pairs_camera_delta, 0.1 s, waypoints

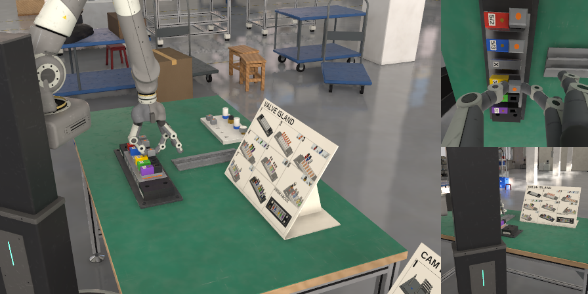R -241 7 1653, 0 91 42, 93 -15 33, 20, tips 0 -22 175, 30 95 176, 0 21 177, -30 96 176. Base. Camera 809, 0 -91 -42

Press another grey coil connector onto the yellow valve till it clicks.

position x=+0 y=+0 z=+0 rotation rx=-0.1 ry=-0.3 rz=-0.2 grip=+5 thumb thumb_x=+0 thumb_y=-3 thumb_z=+0 index index_x=+0 index_y=+1 index_z=-1 middle middle_x=+0 middle_y=+4 middle_z=+0 ring ring_x=+0 ring_y=+1 ring_z=+0 | base forward=+1 left=+0 turn_left=+0.0
